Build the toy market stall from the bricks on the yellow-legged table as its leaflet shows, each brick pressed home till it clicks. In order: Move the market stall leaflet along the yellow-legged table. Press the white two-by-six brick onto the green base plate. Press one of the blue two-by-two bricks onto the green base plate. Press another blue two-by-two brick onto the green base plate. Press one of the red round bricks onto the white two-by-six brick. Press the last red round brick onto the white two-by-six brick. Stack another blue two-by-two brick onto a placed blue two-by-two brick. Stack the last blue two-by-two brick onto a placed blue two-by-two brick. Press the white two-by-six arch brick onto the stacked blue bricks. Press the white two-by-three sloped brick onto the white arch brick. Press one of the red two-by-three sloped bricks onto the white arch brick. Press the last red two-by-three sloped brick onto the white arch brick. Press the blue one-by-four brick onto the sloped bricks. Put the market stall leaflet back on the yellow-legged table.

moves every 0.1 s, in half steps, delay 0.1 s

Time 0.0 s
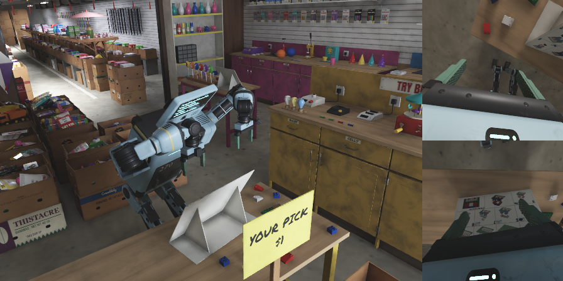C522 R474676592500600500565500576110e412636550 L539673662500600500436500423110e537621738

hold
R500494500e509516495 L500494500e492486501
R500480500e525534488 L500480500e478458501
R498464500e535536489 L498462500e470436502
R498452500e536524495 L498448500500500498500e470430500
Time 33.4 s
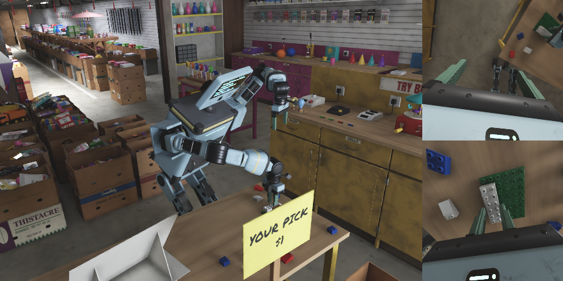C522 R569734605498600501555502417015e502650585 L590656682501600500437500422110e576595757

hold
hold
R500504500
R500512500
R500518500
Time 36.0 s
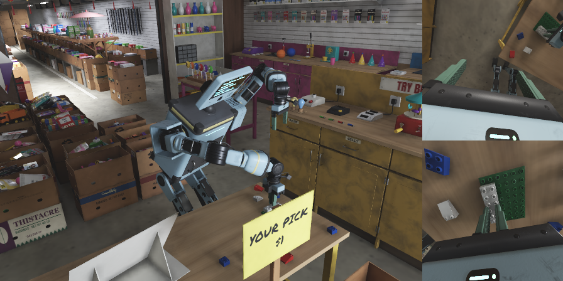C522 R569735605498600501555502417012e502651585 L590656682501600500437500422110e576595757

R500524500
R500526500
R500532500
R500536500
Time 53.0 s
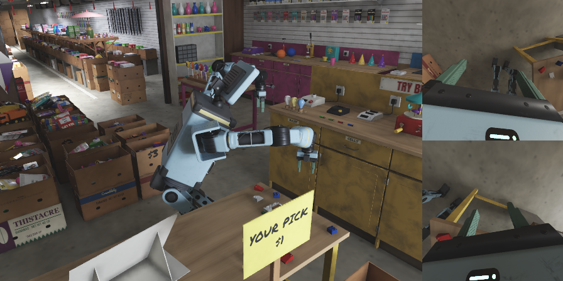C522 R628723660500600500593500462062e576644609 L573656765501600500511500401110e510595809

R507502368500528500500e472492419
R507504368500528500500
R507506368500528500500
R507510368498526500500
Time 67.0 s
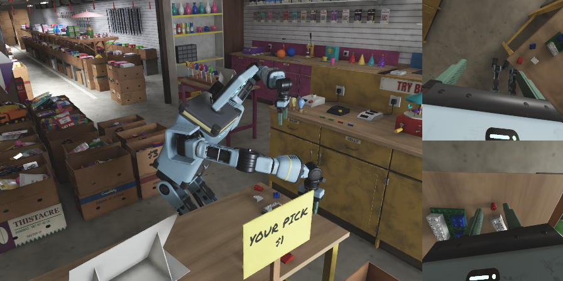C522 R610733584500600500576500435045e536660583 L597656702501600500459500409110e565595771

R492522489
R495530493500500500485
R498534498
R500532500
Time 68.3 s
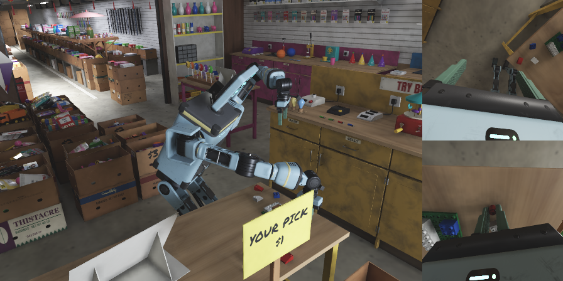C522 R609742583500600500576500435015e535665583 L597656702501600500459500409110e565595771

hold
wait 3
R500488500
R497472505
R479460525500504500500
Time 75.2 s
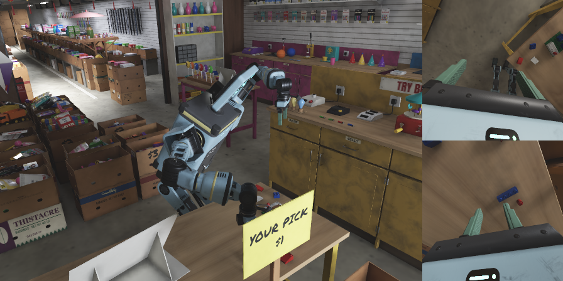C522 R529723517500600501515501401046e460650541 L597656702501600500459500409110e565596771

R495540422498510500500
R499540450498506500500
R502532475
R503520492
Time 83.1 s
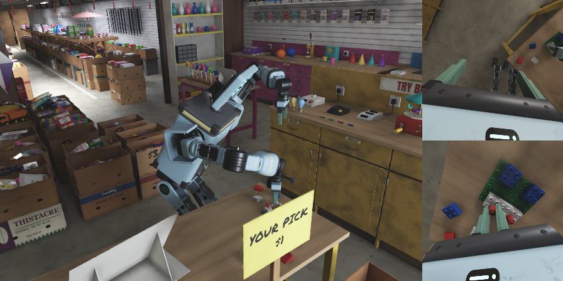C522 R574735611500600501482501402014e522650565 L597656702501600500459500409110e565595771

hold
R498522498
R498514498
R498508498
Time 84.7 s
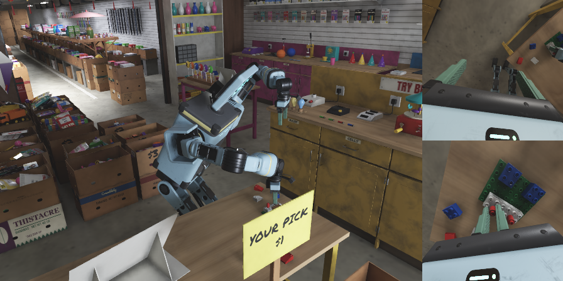C522 R574735611504600501481502402014e520650563 L597656702501600500459500409110e565595771

R500518500
R500522500
R500526500
hold
R500524500
R500516498
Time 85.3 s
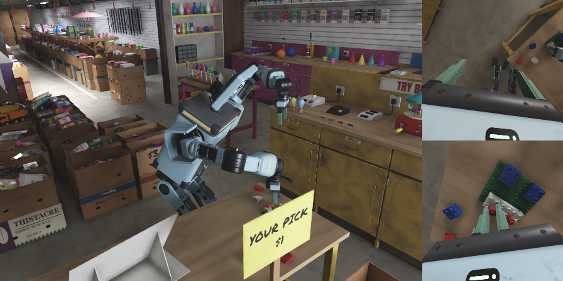C522 R574735611504600501481502402014e520650563 L597656702501600500459500409110e565595771

R500508500
R500506500
hold
hold
R500496500
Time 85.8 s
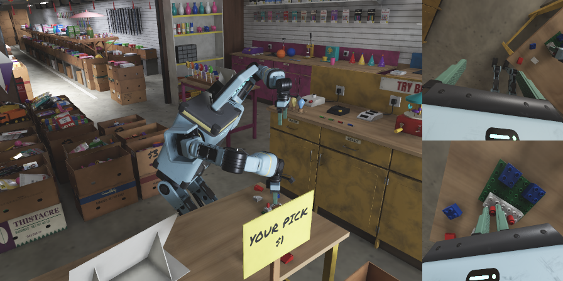C522 R574735611504600501481502402014e520650563 L597656702501600500459500409110e565595771

R500488500
R502486500
R500494500
R500504500
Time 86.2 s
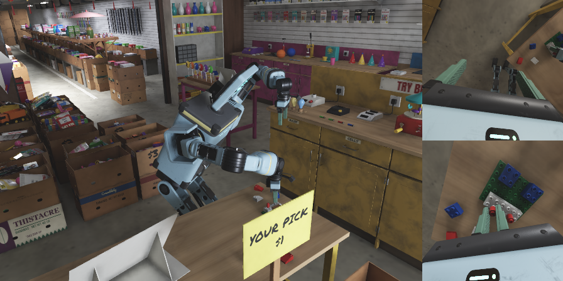C522 R574733611504600501481502402014e520649563 L597656702501600500459500409110e565595771

R500512500
R500514500
R500514500
R500514500
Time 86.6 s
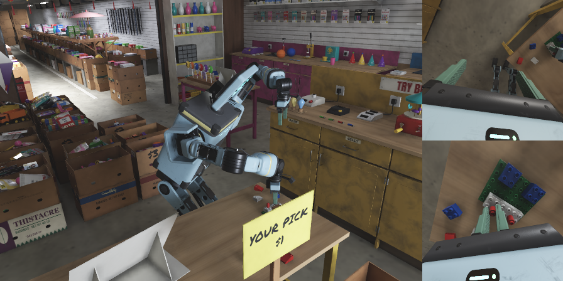C522 R574736611504600501481502402014e520650563 L597656702501600500459500409110e565595771

R500516500
R500514500e505500503
R500518500
hold
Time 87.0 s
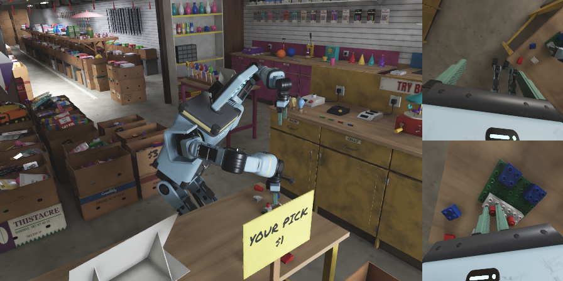C522 R574736611504600501481502402014e520650563 L597656702501600500459500409110e565595771

hold
R500510500
R500502500
R500500500
hold
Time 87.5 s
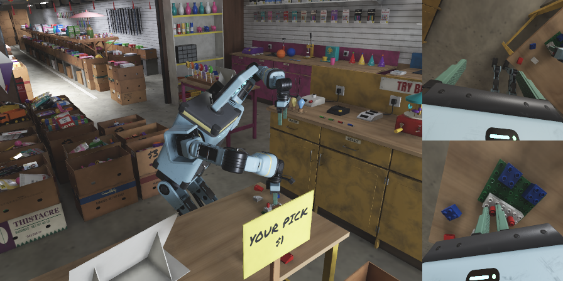C522 R574736611504600501481502402014e521650563 L597656702501600500459500409110e565595771

hold
R498500500500500500516
hold
R500500500
hold
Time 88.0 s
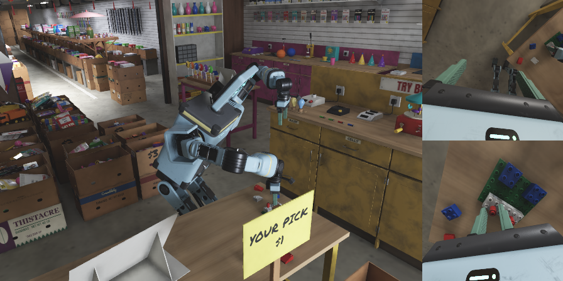C522 R574736611504600501481502402030e520650563 L597656702501600500459500409110e565595771

R500494500
R500484500
R503470508500498502500
R506456525498494502500
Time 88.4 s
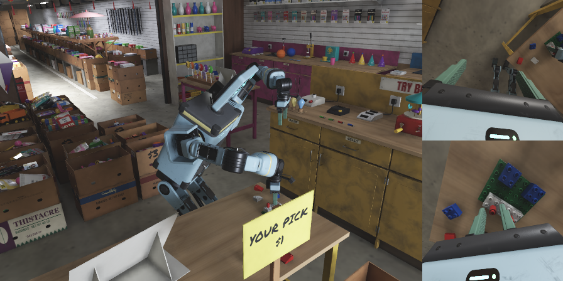C522 R574734611503600501481502402030e520648563 L597656702501600500459500409110e565595771

R513458547498490500532
R518476570498486502500
R522498580499484504500
R520512582501482504500e549508560
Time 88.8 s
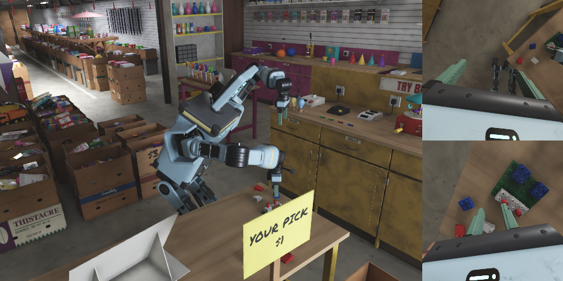C522 R577727623502600500489501401051e528646572 L597656702501600500459500409110e565595771

R517518572500484502500
R515520560500488500500
R510520543500492500500
R507516523
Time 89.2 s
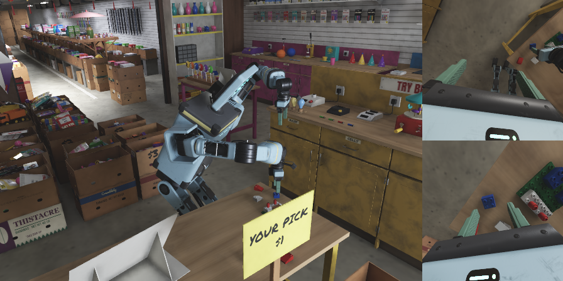C522 R581731637500600500500500400062e536649583 L597656702501600500459500409110e565595771

R503510510500498500500
hold
hold
R500500500
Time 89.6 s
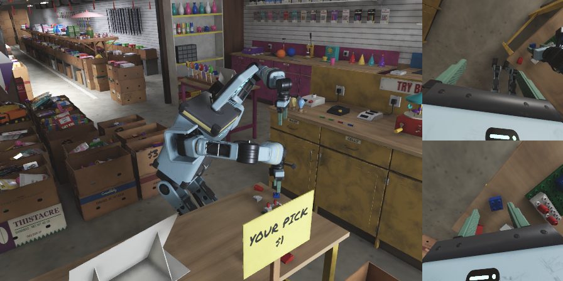C522 R581733639500600500501500400062e536650584 L597656702501600500459500409110e565595771

hold
R500502498
R497506492500502500500
R494516489
R495526491500502500500
R497532494500502500484
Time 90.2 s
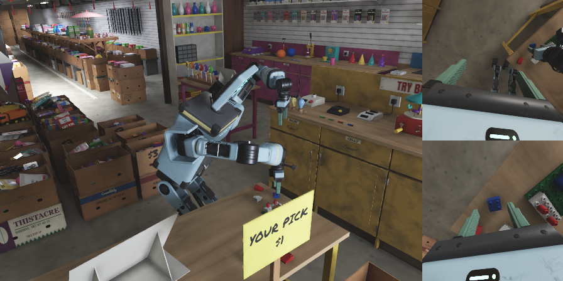C522 R581735638500600500500500400062e536652583 L597656702501600500459500409110e565595771

R500534498
R500528500
R500518500
R500508500
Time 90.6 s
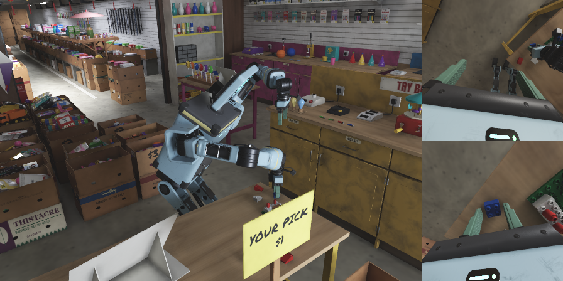C522 R580741637500600500499500400046e536655583 L597656702501600500459500409110e565595771

hold
hold
R500500500500500500460
R500500500500500500460
R500502500500500500460
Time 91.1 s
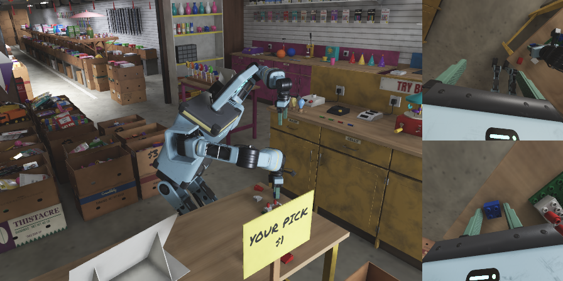C522 R580742637500600500499500400046e536656583 L597656702501600500459500409110e565595771

hold
R500500500500500500462
hold
hold
hold
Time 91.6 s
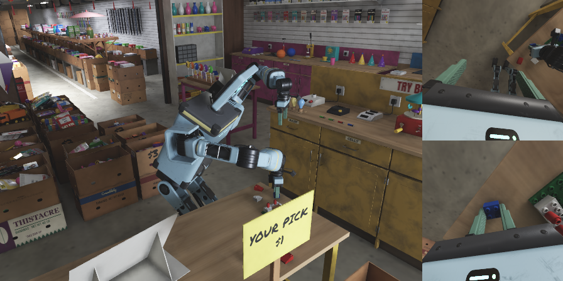C522 R580742637500600500499500400030e536656583 L597656702501600500459500409110e565595771

R500484498
R501466494500498500500
R503440477500490500500
R505424453500480500500
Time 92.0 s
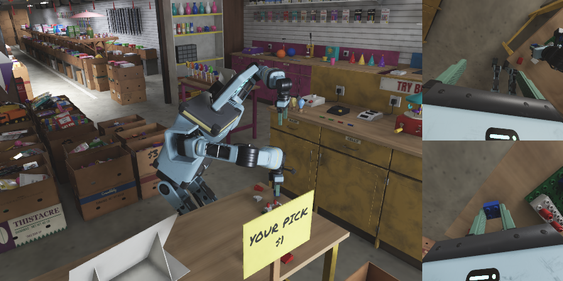C522 R581735635500600500503500400030e535652581 L597656702501600500459500409110e565595771

R510432418500466502500e465460453
R513454393500454502500e455476444
R515482381500450502500e456492448
R515504383500452500500e461508455
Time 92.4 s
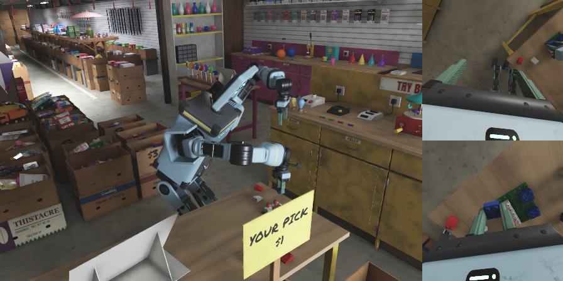C522 R583724614500600501533501406030e526646570 L597656702501600500459500409110e565595771

R512524401500458500500
R508536428498468500500
R506532459498482500500
R503524481500492500500
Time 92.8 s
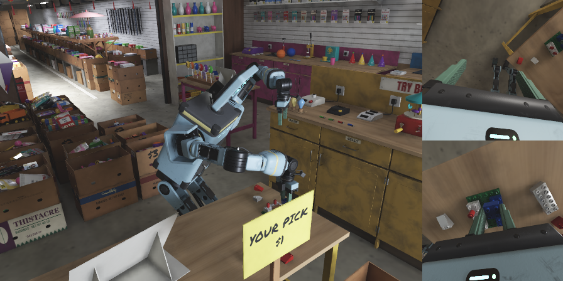C522 R585730599499600500553501415030e522650565 L597656702501600500459500409110e565595771

R501514494
hold
hold
hold
R500508500500498500500
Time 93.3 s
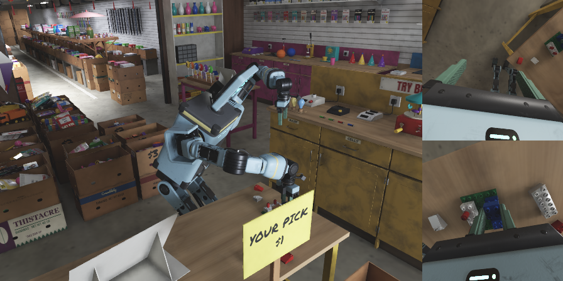C522 R585732597499600501555501416030e521652564 L597656702501600500459500409110e565595771

R500516500
R500518500
R502514500
R500514500
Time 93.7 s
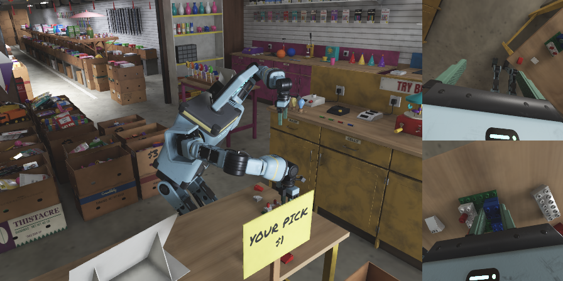C522 R585735597499600501556501417030e522653565 L597656702501600500459500409110e565595771

R500518500
R500520500
R500520500
hold
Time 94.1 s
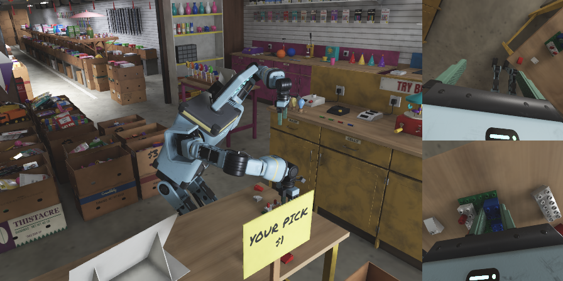C522 R586736597500600500556501417030e522654565 L597656702501600500459500409110e565595771

hold
R498510500
R498502500
R500500500
hold
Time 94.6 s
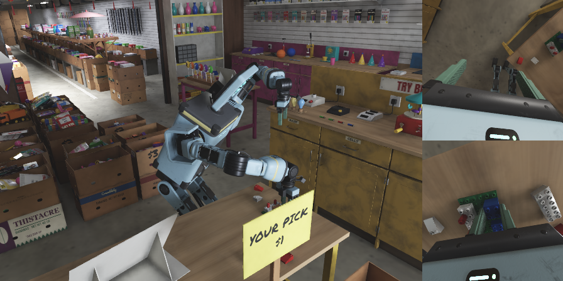C522 R586736597500600500556501417030e522654565 L598656702501600500459500409110e565595771

hold
hold
R498500500500500500515
hold
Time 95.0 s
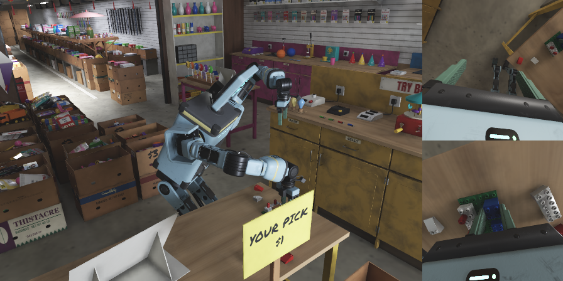C522 R585736597500600500556501417039e522654565 L597656702501600500459500409110e565595771

hold
hold
R502498500
R502488500
R496474499
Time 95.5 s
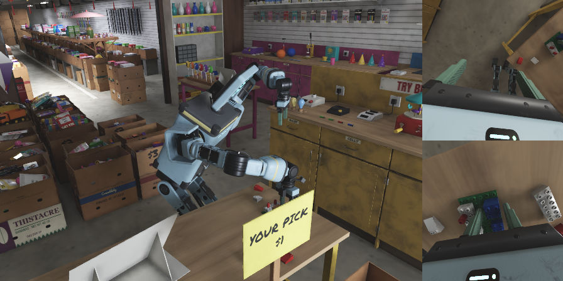C522 R586735597500600500556501417045e522653565 L597656702501600500459500409110e565595771

R477462483500504500500
R459458466500508500517
R444470446500512500500
R437486430500516500500e430484452
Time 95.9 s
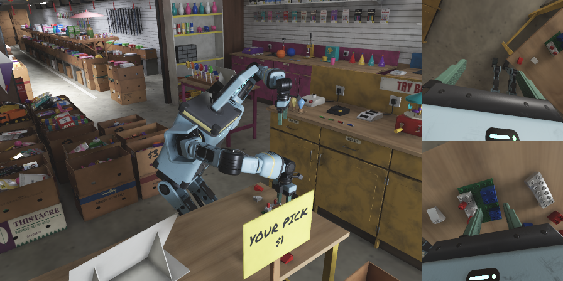C522 R578727590500600500551500414061e513649557 L597656702501600500459500409110e565595771

R445500417500518500500e429490456
R456508409500518500500e438502465
R472512405500516502500e452508475
R486516407500516502500
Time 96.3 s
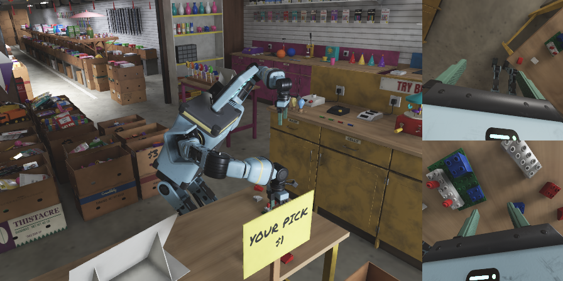C522 R568728571500600501540500408062e499648549 L597655702501600500459500409110e565596771

R499518421500514500500
R503520437498510500500
R504514459498506500500
R505510477
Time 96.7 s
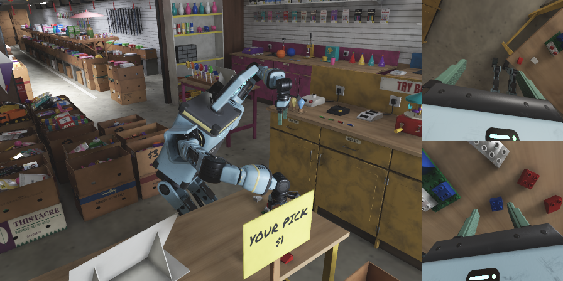C522 R568732558499600500532500405062e497651548 L597656702501600500459500409110e565595771

R503506492
hold
R500500500
hold
R500502500
R494516501500504500500
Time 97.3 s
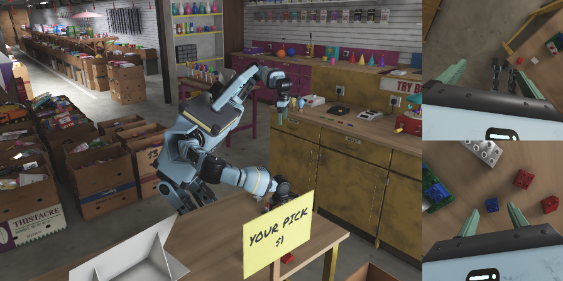C522 R568733556500600500532500405062e497652548 L597656702501600500459500409110e565595771

R488532500500506500483
R490538499
R496536501
R500528500
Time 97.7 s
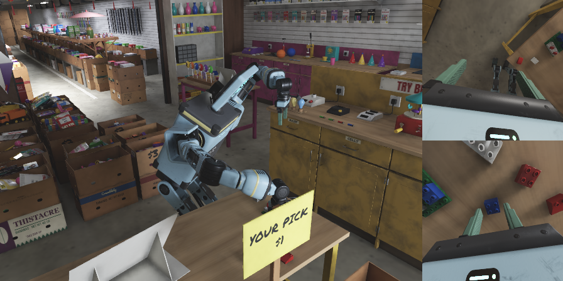C522 R567739556500600500529500404045e497655548 L597656702501600500459500409110e565595771

R500516500
hold
R500502500
R500500500500500498460
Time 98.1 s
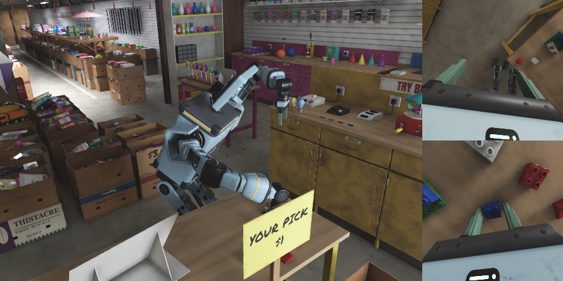C522 R566742556500600500529500404045e497656548 L597656702501600500459500409110e565595771

R500500500500500500460
R500500500500500500461
hold
hold
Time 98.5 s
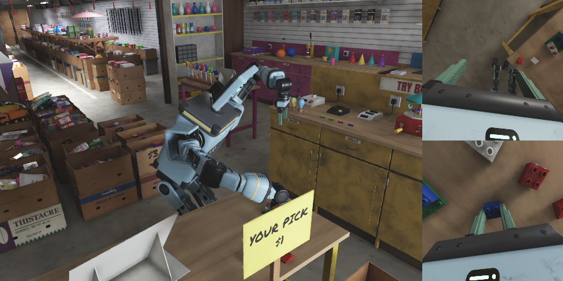C522 R567742556500600500529500404030e497656548 L597656702501600500459500409110e565595771

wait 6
R500490500
R501476504
R503460520500496500500e500474500
R508450541500490500500
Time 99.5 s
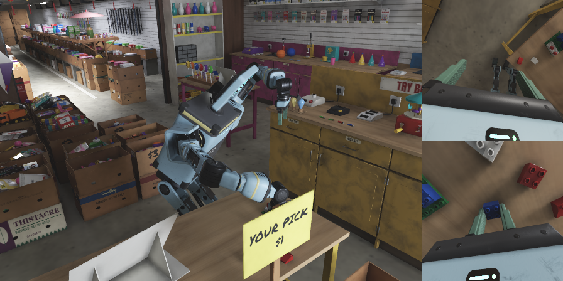C522 R567739557500600500530500404030e497653548 L597656702501600500459500409110e565595771

R512456565500484502500
R514470583500478502500
R515486589500476500500
R517494586502478500500
